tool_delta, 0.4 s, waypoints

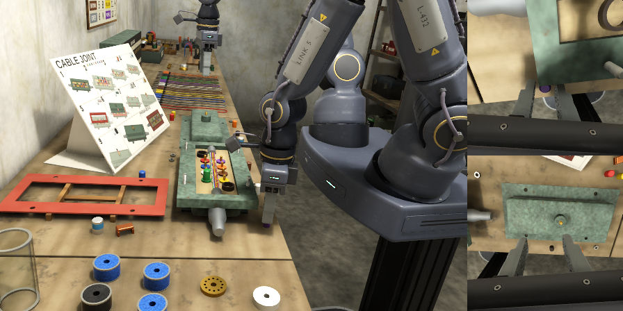R -71 209 1182, 0 100 0, -24 0 97, 46. L 108 396 671, 0 100 0, 11 0 99, 26. Base. Camera 427, 4 38 92, 100 -9 0

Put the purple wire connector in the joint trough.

R500500500 L500500512500500500500 B500500500
